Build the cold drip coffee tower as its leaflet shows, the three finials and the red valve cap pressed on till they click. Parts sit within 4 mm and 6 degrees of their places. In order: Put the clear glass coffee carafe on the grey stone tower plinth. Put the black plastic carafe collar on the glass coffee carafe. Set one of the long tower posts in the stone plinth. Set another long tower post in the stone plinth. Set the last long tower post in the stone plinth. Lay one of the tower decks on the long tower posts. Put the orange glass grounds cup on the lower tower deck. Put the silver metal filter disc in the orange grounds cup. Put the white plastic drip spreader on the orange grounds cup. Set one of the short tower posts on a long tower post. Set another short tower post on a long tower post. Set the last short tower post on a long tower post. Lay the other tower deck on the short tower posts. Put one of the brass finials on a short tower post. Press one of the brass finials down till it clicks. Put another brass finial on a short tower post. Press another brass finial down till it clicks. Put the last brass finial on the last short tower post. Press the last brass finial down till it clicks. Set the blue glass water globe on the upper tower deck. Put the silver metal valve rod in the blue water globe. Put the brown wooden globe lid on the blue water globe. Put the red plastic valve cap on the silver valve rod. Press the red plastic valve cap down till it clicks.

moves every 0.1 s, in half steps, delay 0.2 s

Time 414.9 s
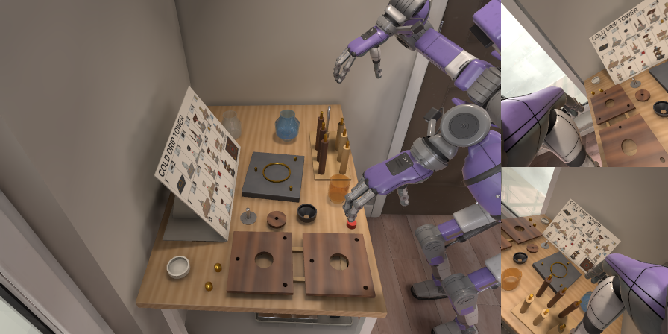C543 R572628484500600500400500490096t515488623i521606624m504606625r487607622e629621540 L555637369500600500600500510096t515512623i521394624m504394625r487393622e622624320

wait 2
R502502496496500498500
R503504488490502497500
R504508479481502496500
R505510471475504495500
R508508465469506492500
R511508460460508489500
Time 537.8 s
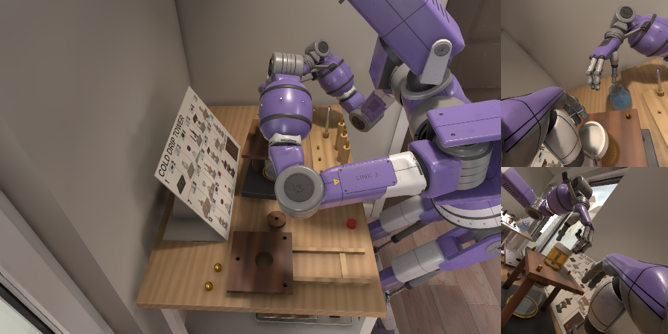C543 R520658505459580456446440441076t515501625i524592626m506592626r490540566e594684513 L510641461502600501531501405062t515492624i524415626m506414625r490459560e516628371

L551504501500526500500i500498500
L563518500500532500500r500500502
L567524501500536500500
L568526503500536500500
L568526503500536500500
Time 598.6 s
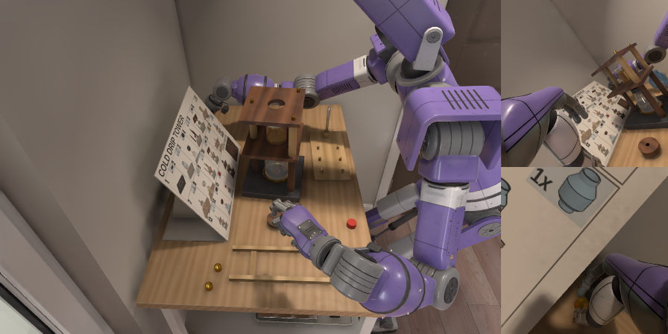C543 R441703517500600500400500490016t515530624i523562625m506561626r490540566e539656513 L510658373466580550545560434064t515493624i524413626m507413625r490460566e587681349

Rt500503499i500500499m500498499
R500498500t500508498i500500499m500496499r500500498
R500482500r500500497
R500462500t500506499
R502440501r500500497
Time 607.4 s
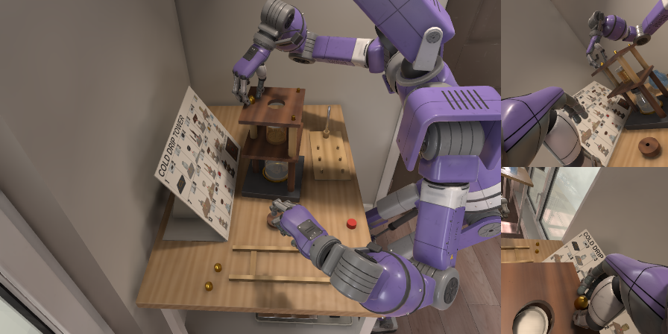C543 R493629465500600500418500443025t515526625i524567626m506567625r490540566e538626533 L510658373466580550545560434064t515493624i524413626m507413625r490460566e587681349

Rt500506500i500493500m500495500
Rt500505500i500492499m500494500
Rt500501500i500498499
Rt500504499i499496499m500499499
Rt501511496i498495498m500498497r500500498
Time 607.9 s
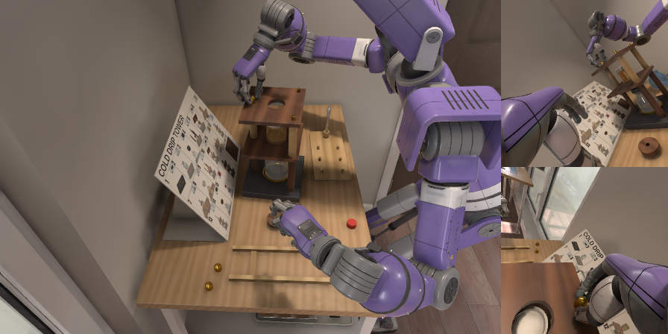C543 R493629465500600500417500444013t515531625i525559626m506560626r490540566e538626533 L510658373466580550545560434064t515493624i524413626m507413625r490460566e587681349

Rt501515495i498493498m500496497r500500497
Rm500494498
Ri499492497m500494498r500500497
R500496500r500500497
R500492500m500493497
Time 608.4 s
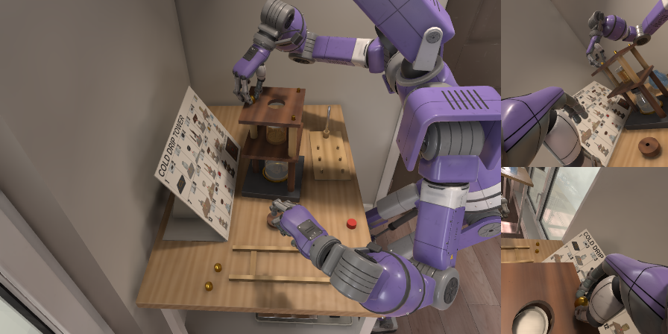C543 R493629465500600500418500443012t515533624i524559626m506561625r490540563e538626533 L510658373466580550545560434064t515493624i524413626m507413625r490460566e587681349

R500490500t502513496r500501497
hold
Rt502515495r500501497
hold
Rr500501498
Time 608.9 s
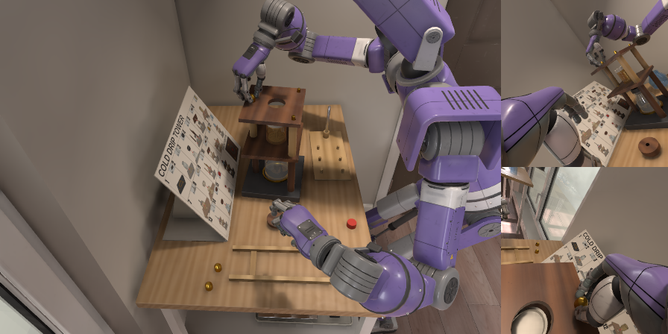C543 R493628465500600500417500444011t515533624i525558626m507560625r490541558e537625533 L510658373466580550545560434064t515493624i524413626m507413625r490460566e587681349

Ri498492497e496506493
Re489526476
Re484542461
Re482542453
Re483544449
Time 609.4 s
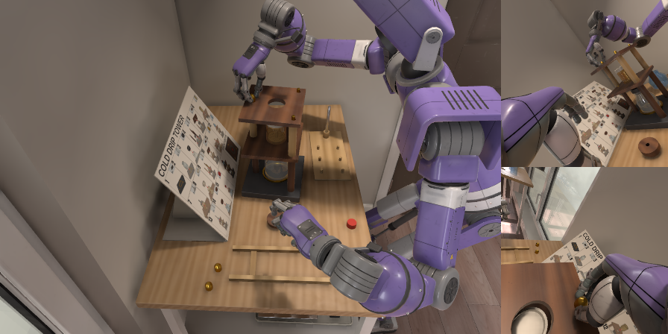C543 R493628465500600499418500443011t515533624i525558625m507560625r490542556e536628530 L510658373466580550545560434064t515493624i524413626m507413625r490460566e587681349

Re486534454
hold
hold
hold
R500504500t502511497i498494498m499495498r500501500 L485508498497498497500t500497500m500503500
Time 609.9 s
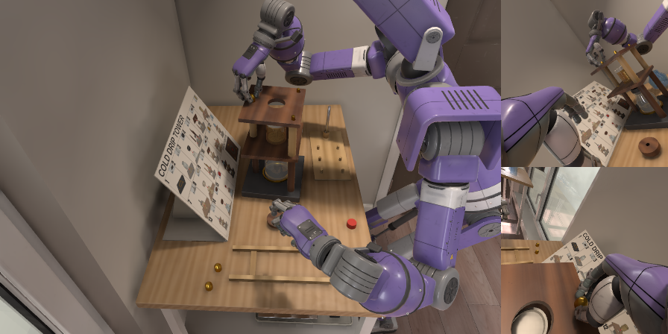C543 R493628465500600499417500444011t515533624i524558625m507560625r490542556e533638520 L510658373466580550545560434064t515493624i524413626m507413625r490460566e587681349

R500508500t501504499i499498499m500498499e505498509 L470516496491494492500t500492500i500506499m500508500
Rt500499500i500501500m500501500r500499500e505492515 L452524493486492488500t500488500i500510499m500512500
R500498500t500499500i500501500r500499500 L441530492483490486500t500489500i500511500m500512500
R500496500t500498500i500502500m500502500e502486512 L426538489480488483500t500496500m500505500
R500492500t500498500i500502500m500502500e502480514 L417542489478486482500t500497500i500505500m500504500
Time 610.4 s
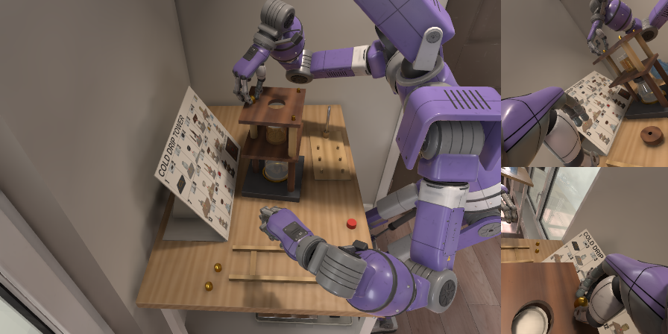C543 R493629465500600500418500443013t515532624i524559626m506561625r490543556e534638522 L504661372469584544550554432051t515486624i524419625m507421625r490460566e584679347

R500478500t500495500i500507500m500506500r500500502e497464511 L413544488477486480500t500497500i500504500
R501462502t500492500i500510500m500509500r500499505e496452514 L411546487475486478500t501496499m500503499r500500499
R505454511499500502500m500507500r500499505e502452522 L413546488475484480500t500499500m500501500
R513456523496498507500t500496500r500499506e515462535 L413544488475484480500t500499500
R527472548489494514500r500499505e539496559 L420540490478486482500m500499501
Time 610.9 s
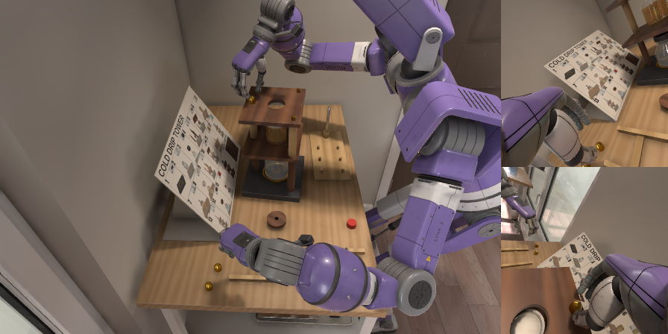C543 R493623465500600500417500444029t515525625i524569626m507569625r490541559e534630525 L480675367485597520568525431034t515477624i524428626m507429625r490460566e568670342

R541486573482490518500i499500500 L426538491480488483500
R548500590479490521500r500500502 L446534495484492488500
R549510594480490523500 L464532498488494495500
R547522588482490522500 L481530499495496497500
R542532579483490520500e622564551 L494526500
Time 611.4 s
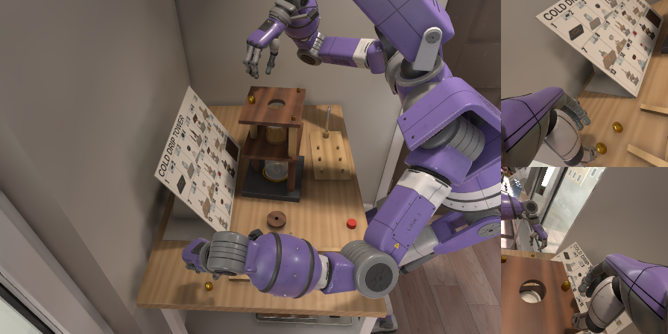C543 R502618482484598486423479440034t515522625i524571626m507571625r490540565e547632543 L462686364500600502577501436034t515477624i524429626m507428626r490460566e549661347

R538542570486490517500e601584516 L498518499
R534552565486492515500e581600486 L500508500
R531562564486492515500
R535574569486492515500
R536578571488494514500
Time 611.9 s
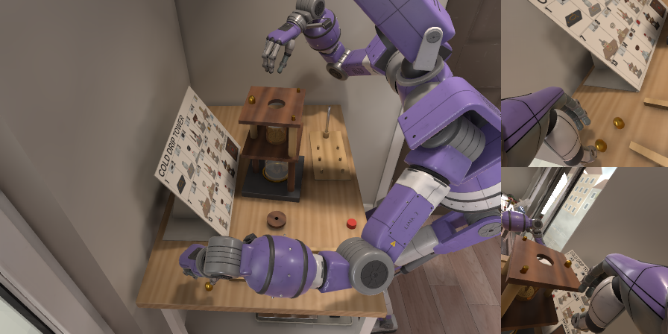C543 R512628501469590469435456438034t515522625i523571626m507571625r490540566e577653553 L460691364500600501577500437034t515477624i524429626m507428626r490460566e547661349

R535582567488494514500
R527580555489494512500 L500500500498500501500
R517576537493496506500
R510564518499498502500
R504550507
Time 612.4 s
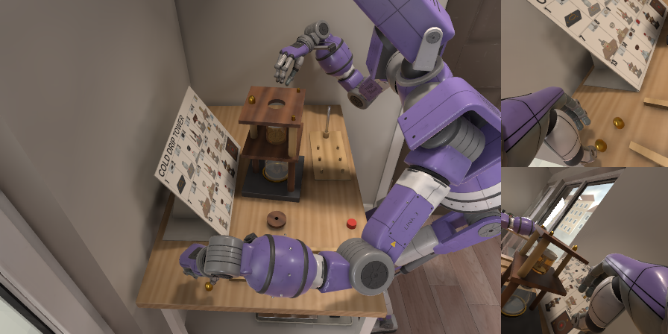C543 R520648518459580456446440441034t515522625i523571626m507571625r490540566e597676538 L460691364500600500577500437034t515477624i524429626m507428626r490460566e548662349

R501532504
hold
R500504500
hold
hold
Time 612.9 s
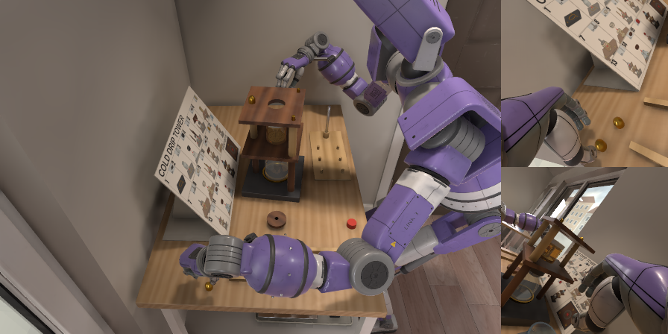C543 R521658519459580456446440441034t515522625i523571626m507571625r490540566e602681533 L460691364500600500577500437034t515477624i524429626m507428626r490460566e548662349

hold
hold
L502500499
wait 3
L500518500
L500534500
L499544502502500499500
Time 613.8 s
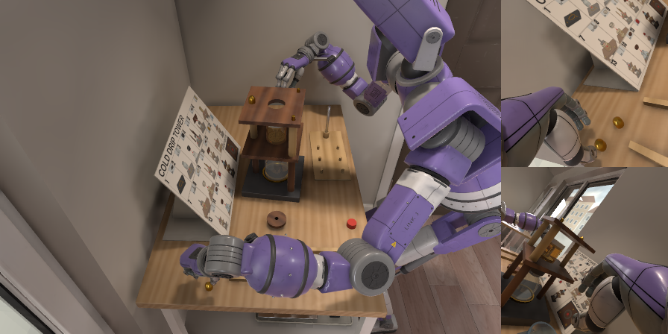C543 R521658519459580456446440441034t515522625i523571626m507571625r490540566e602681533 L460691364500600500577500437034t515477624i524429626m507428626r490460566e548662349

L499546502
L500540500
L500528500
L500516500
hold
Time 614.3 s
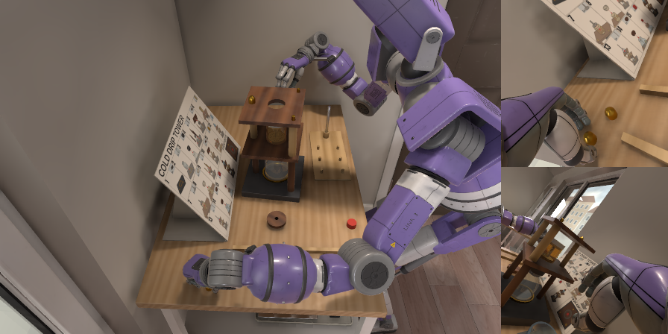C543 R521658519459580456446440441034t515522625i523571626m507571625r490540566e602681533 L460702364500600501577500437034t515477624i524429626m507428626r490460566e549665351

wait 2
Lt500495500i500506500m500506500
hold
Lt500495500i500506500m500506500
Lt500496500i500506500m500506500
Lt500496500i500506500m500506500
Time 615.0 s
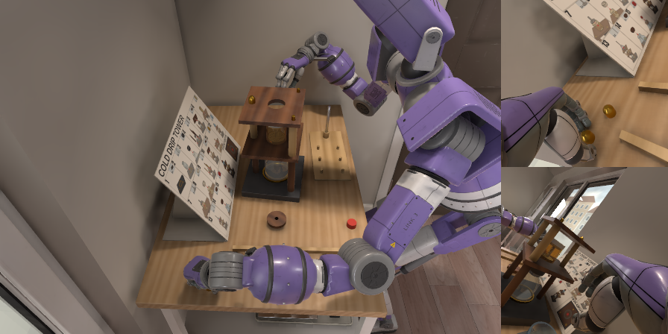C543 R521658519459580456446440441034t515522625i523571626m507571625r490540566e602681533 L460703364500600501577500437026t515474624i524433626m507433626r490460566e549665351

Lt500496500i500506500m500506500
Lt500496500i500506500m500506500
Lt500501500i500501500m500506500
Lt500496499i500503499m500502499
Lt500494498r500500498
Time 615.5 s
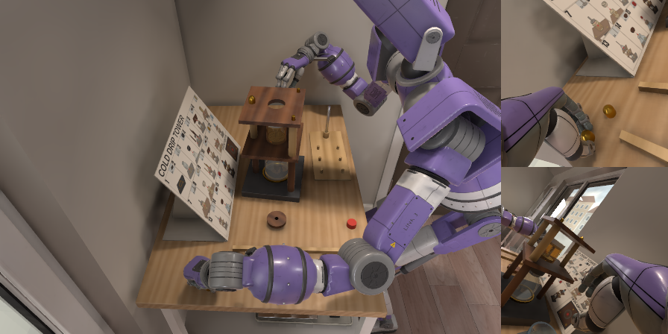C543 R521658519459580456446440441034t515522625i523571626m507571625r490540566e602681533 L460703364500600501577500437014t515470625i524440626m507441626r490460566e549665351

L500492500t500492499i499504499m499502499r500500497
L501474502t500493499
L504454507500502500500t501494499i499504499m500503499r500499498
L513438515500506500500
L521430529500512500500
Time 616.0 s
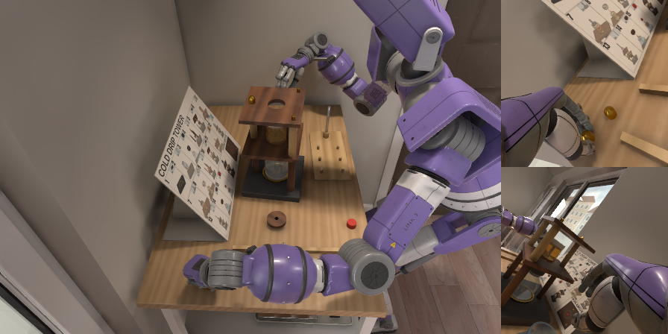C543 R521658519459580456446440441034t515522625i523571626m507571625r490540566e602681533 L460701364500600501577500437013t515469625i524442626m506441626r490460563e549665351

L534426544500518500500r500500499
L541424553502522499500
L544422556502524499500
L545420560500524500500
L545422560499524498500
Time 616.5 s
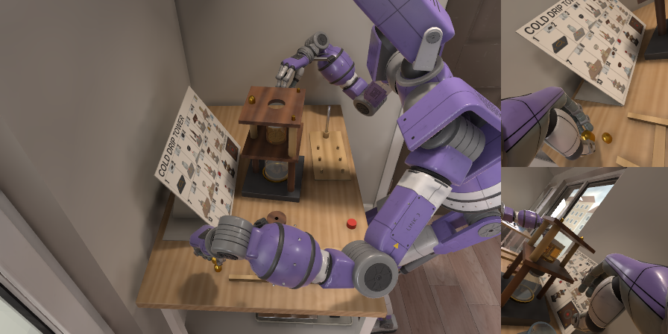C543 R521658519459580456446440441034t515522625i523571626m507571625r490540566e602681533 L467682373500600500569501427013t515469625i524442626m507442626r490459561e549662348

L545420560501524498500
L544422558502524499500e476468497
L545422560502526499500e480450481
L547426561501526498500e479442477
L550430564501526498500e475444487
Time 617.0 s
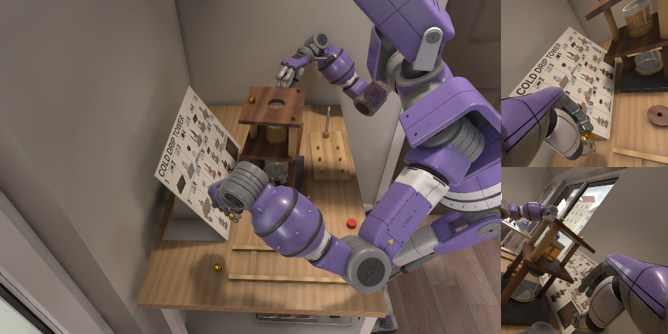C543 R521658519459580456446440441034t515522625i523571626m507571625r490540566e602681533 L480660389499600500551501414013t515469625i524442626m507442626r490459561e544657348

L551434566502526499500e472450498
L552436568502528499500e470448505
L552442568502528499500e467454516
L555444573502528499500e466454520
L558448577502530499500e462460534
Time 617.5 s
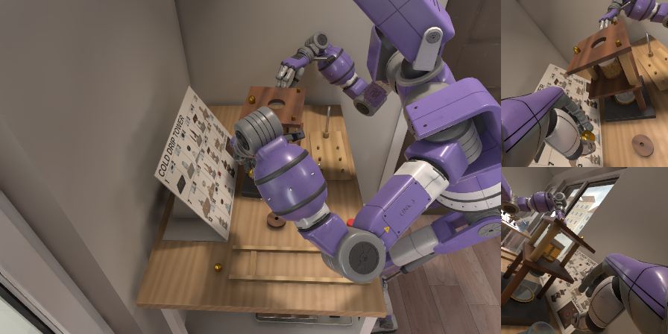C543 R521658519459580456446440441034t515522625i523571626m507571625r490540566e602680533 L493642407500600500528500404013t515469625i524442626m507442626r490459561e537642345

L558450575502532499500e459464546
L556454575500530500500e463456542
L555456573499528498500e466456546
L552460568501528498500
L544470556502524499500
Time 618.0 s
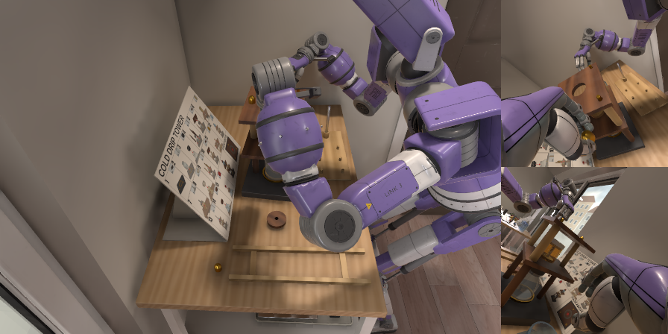C543 R521658519459580456446440441034t515522625i523571626m507571625r490540566e602681533 L509628427499600500500500400013t515469625i524442626m507442626r490459561e527630355

L531486541502516499500
L520502525502510499500
L508518512
L501520504
L500512500
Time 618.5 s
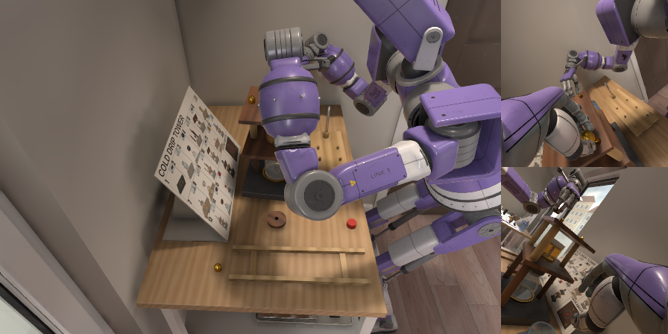C543 R521658519459580456446440441034t515522625i523571626m507571625r490540566e602680533 L520622441500600500481500402013t515469625i524442626m507442626r490459561e521625366

hold
hold
hold
L500506500502500499500t499494498i500503499m500503498
L498514501504500499500
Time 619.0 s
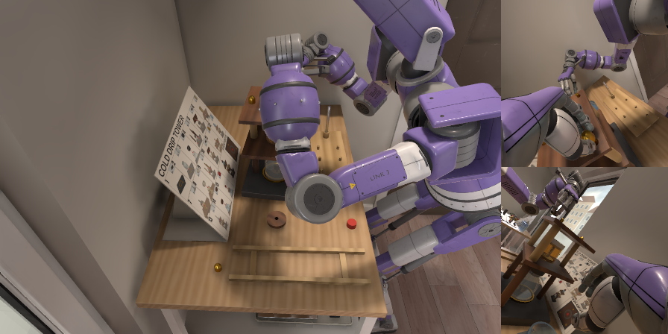C543 R521658519459580456446440441034t515522625i523571626m507571625r490540566e602680532 L520624441500600501481501402013t515469625i524442626m507442626r490459561e521627366

L498516501
L500516500
L500516500
L500516500
hold
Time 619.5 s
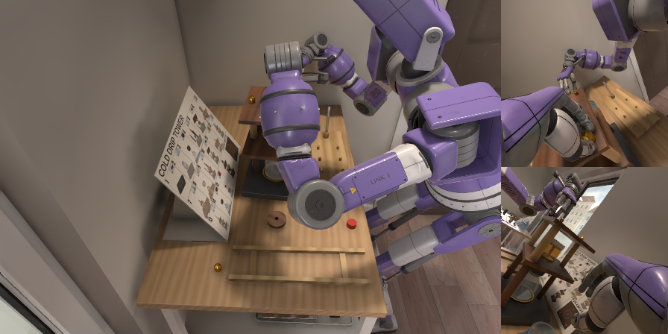C543 R521658519459580456446440441034t515522625i523571626m507571625r490540566e602680532 L520628441500600502481502402012t514469624i525442626m507441626r490459561e522630365

L500502500
hold
Lt501494499
Lt501496499i499502499
Lt500499500i500501500m500501500
L500498500t500501500i500499500m500499500
Lt500501500i500499500m500498500
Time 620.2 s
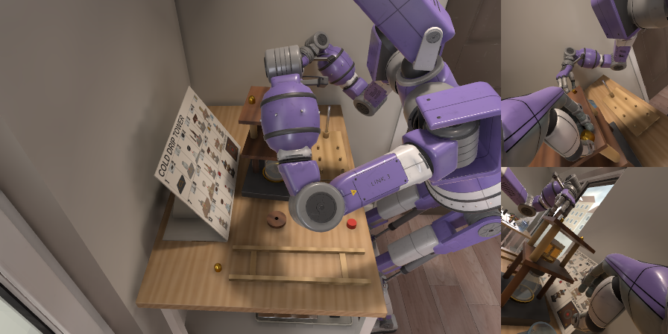C543 R521658519459580456446440441034t515522625i523571626m507571625r490540566e602680532 L520630442500600502481502402012t515469624i524442626m507441625r490459561e523631364

L500494500t500502500i500498500m500498500
L500486500t500502500i500497500m500497500
L500476500498500501500t500505500i500493500m500493500r500500501
L500474500496500501500t500503500i499493500r500501503
L500478500496500501500t500501500m500496500r500501504
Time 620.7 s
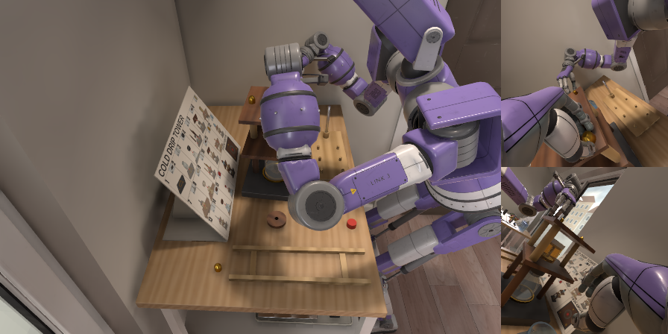C543 R521658519459580456446440441034t515522625i523571626m507571625r490540566e602680532 L520628441500600502481502402018t515472625i525440626m507439626r490459561e522630365

L502488499
hold
L500500500r500500501
Li500501500
Lm499500500
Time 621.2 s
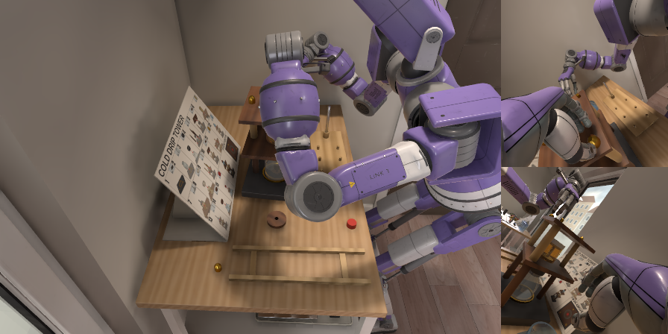C543 R521658519459580456446440441034t515522625i523571626m507571625r490540566e602680532 L520623441500600500481500402026t515474625i524433626m507433626r490460565e521626366

L501500510
L504500522
L506500525
L504502522
L502510512
L501518502
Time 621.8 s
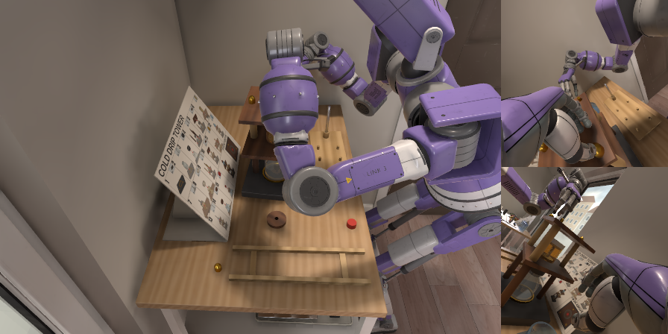C543 R521658519459580456446440441034t515522625i523571626m507571625r490540566e602680532 L521624446500600500481500402026t515474625i524434626m506433626r490460566e520626369

L500520500t500499500
L498526501
L498526501t501500500
L498524501
L498512501
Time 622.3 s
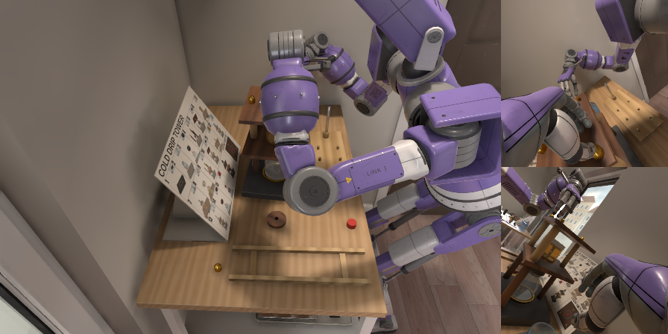C543 R521657519459580456446440441034t515522625i523571626m507571625r490540566e602680532 L521625446499600500481500402024t514472624i524434626m506433626r490460566e520626370

L498500501t501502501
L497494497
L497490488t501501501
L496492478
L494500473t500499500
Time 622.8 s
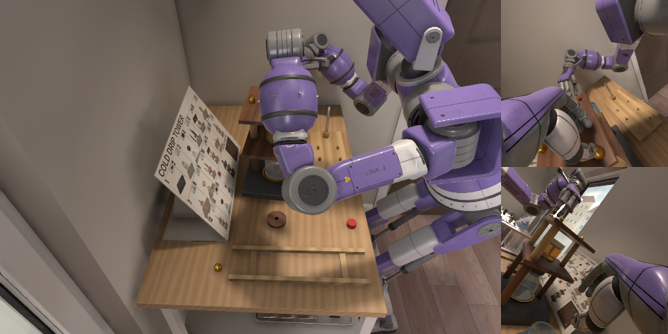C543 R521658519459580456446440441034t515522625i523571626m507571625r490540566e602681533 L521624446500600500481500402026t515474624i524434626m506433626r490460566e520626370

L496514480
L497524490
L499526496
L499524498
L499514498
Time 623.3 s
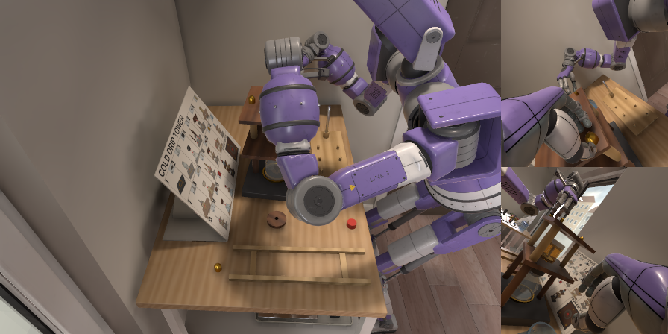C543 R521658519459580456446440441034t515522625i523571626m507571625r490540566e602680532 L520627441500600500481500402025t515473624i524434626m506433626r490460566e522628366

hold
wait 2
Lt500495500i500507500m500506500
hold
Lt500495500i500507500m500506500
Lt499495500i500507499m500506499
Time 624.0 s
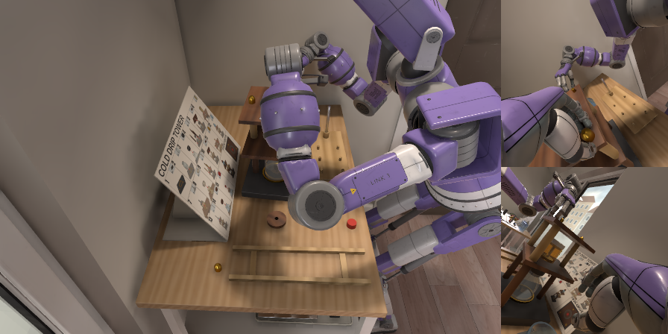C543 R521658519459580456446440441034t515522625i523571626m507571625r490540566e602680532 L519630441500600500481500402023t515472624i524435626m506434626r490460566e523631365

Lt500500499i500502499m500506499
Lt500497499i499504499m500502499
Lt501491497i499505498m500503498r500500499
Lt501487497i499506498m500503498r500500497
Lm500504498
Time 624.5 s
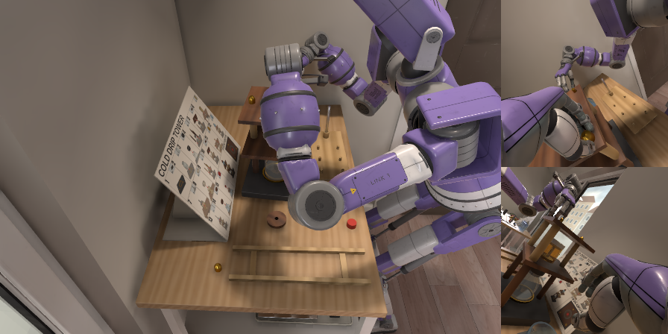C543 R521658519459580456446440441034t515522625i523571626m507571625r490540566e602680532 L519630441500600500481500402014t515470625i524441626m506441626r490460566e523631365

Lt501489497r500500497
L501496502m500505498r500500497
L501490502
L502490501r500500497
hold
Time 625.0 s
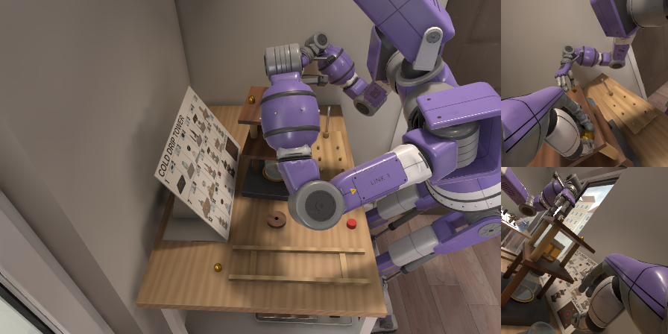C543 R521658519459580456446440441034t515522625i523571626m507571625r490540566e602680532 L519630441500600500481500402011t515467624i524442626m506440625r490460562e522631365

Lt501489497i498507498r500499497
Lt501487496m500507497
Lt502486496i498508498
L500500500t501493498i499504498m500504498
L500506500t500501500i501500500m499500500r500501501
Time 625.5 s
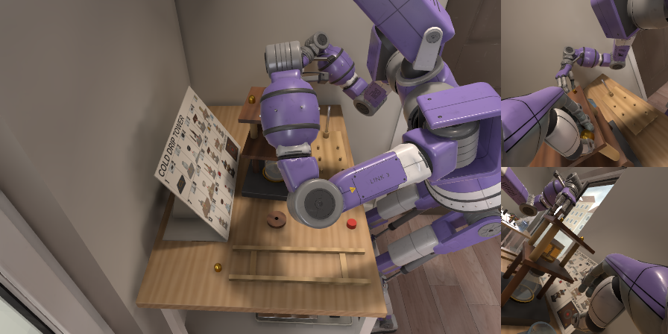C543 R521658519459580456446440441034t515522625i523571626m507571625r490540566e602680532 L520628441500600500481500402011t515467624i524442626m506440625r490459557e522630365

L499508498i500499500m500499500
L499502498t500501500i500498500m500498500
L500496500t500502500i500498500m500498500
Lt500503500i500497500m500497500
L500488500t500508500i500490500m500492500r500500503
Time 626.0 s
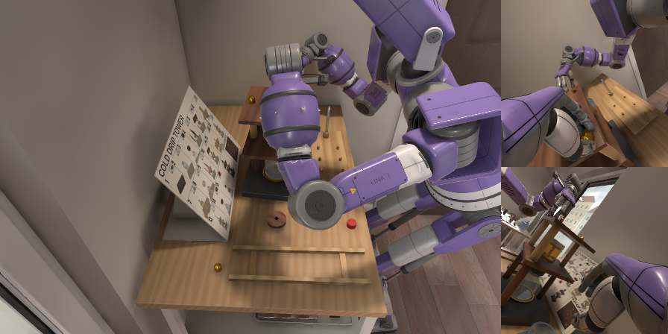C543 R521658519459580456446440441034t515522625i523571626m507571625r490540566e602680532 L520629441500600500481500402015t515469624i524440626m506438626r490460558e522631365

L500470500t500508500i499490500m500491500r500500505
L498458499t500505500r500500505
L494456495500496500500t500502500r500500504
L490472486500488500500r500500503
L477494473500478500500i500500499
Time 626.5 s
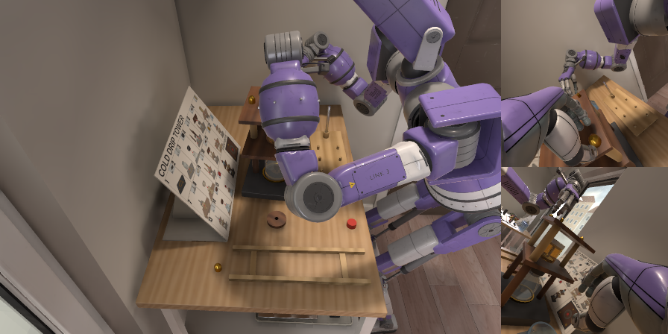C543 R521658519459580456446440441034t515522625i523571626m507571625r490540566e602680532 L519622441500600500481500402034t515477624i524429626m506429626r490460563e521626366

L470512463500470500500
L465520460500466500500
L465524458500464500500
L464526456498464501500
L464526456498466501500
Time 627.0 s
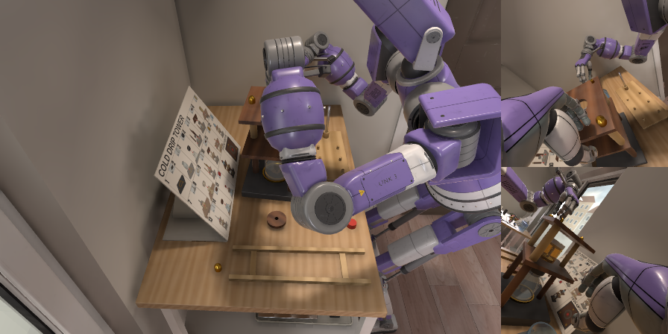C543 R521658519459580456446440441034t515522625i523571626m507571625r490540566e602680532 L512623432500600500506500400034t515478624i524429625m506428626r490460566e524625359

L463526459500464500500
L463526459501464502500
L464526456501466502500
L464528456500464500500
L465532458500464500500e530506466
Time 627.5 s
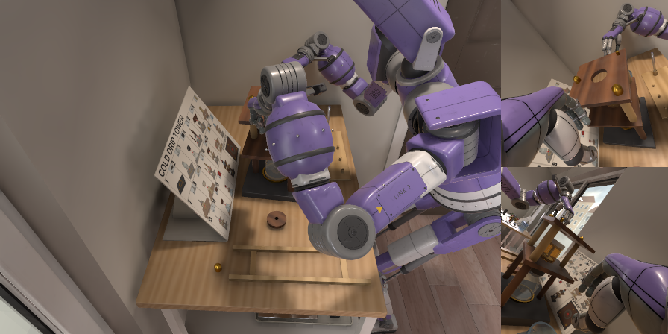C543 R521658519459580456446440441034t515522625i523571626m507571625r490540566e602680532 L502630420500600500540500408034t515478624i524429625m506428626r490460566e532629347

L465538458500464500500
L465540458500466500500
L465546458498466501500
L465548458498466501500
L462552457501464502500
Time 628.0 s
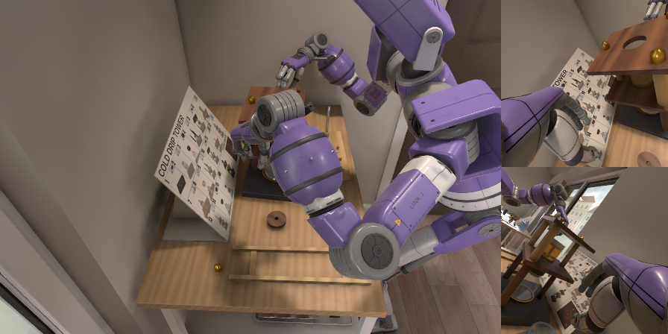C543 R521658519459580456446440441034t515522625i523571626m507571625r490540566e602680532 L492640409500600500568500427034t515478624i524429625m506428626r490460566e540632338

L462554457501464502500
L465558458500464500500
L465564458500464500500
L464566456498464501500
L464564456498464501500
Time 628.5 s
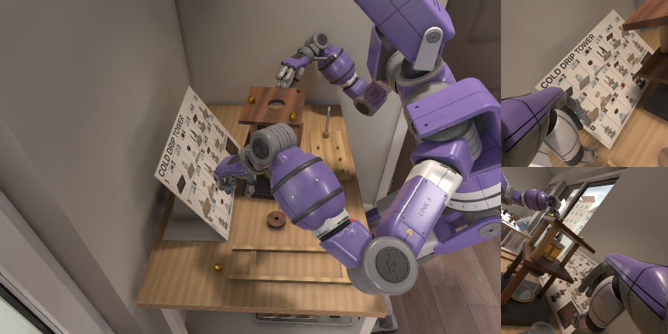C543 R521658519459580456446440441034t515522625i523571626m507571625r490540566e602680532 L482655397501600500589500454034t515478624i524429625m506428626r490460566e547637334

L465564458501464502500
L465566458501464502500
L464566456498464501500
L465564458498466501500
L469560465501470502500e497518511
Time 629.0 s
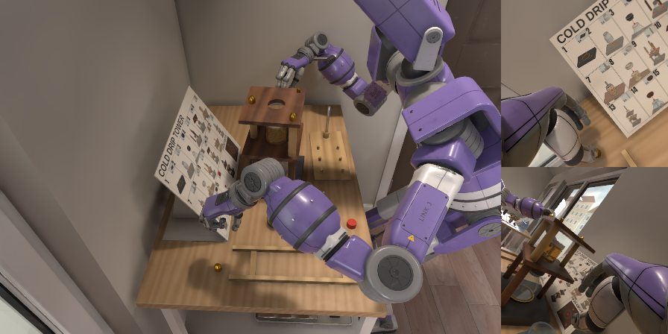C543 R521658519459580456446440441034t515522625i523571626m507571625r490540566e602680532 L472674385500600500599500487034t515478624i524429625m506428626r490460566e551643333

L476554474501476502500e498514509
L485544484500484500500
L493536492
L498526499498498501500
L500510500
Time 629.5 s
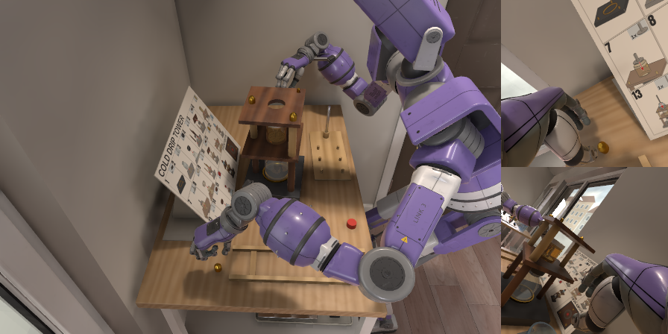C543 R521658519459580456446440441034t515522625i523571626m507571625r490540566e602680533 L465688377501600500600499509034t515478624i524429625m506428626r490460566e551648335

hold
hold
hold
L500516500
L500534500
L501546502
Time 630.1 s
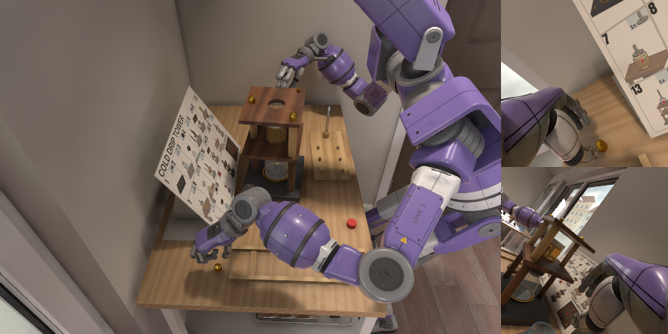C543 R521658519459580456446440441034t515522625i523571626m507571625r490540566e602680532 L465691377500600500600500510034t515478624i524429625m506428626r490460566e551649336

L501546502502500501500
L502540501
L502528499
L500516500
hold
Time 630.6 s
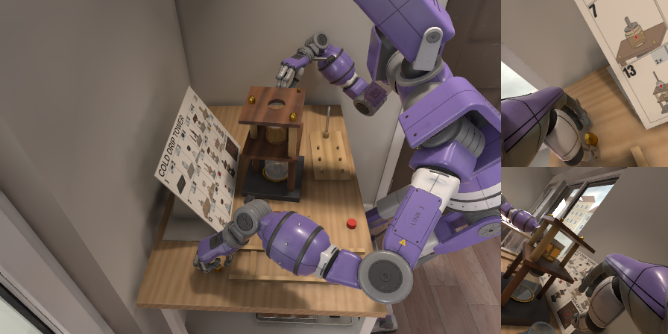C543 R521658519459580456446440441034t515522625i523571626m507571625r490540566e602680532 L465701377500600501600500510034t515478624i524429625m506428626r490460566e553653337

L500500500
hold
Lt500497500i500502500m500504499
Lt500495500i500504500m500506499
Lt500495500
Lt500495500i500504500m500505500
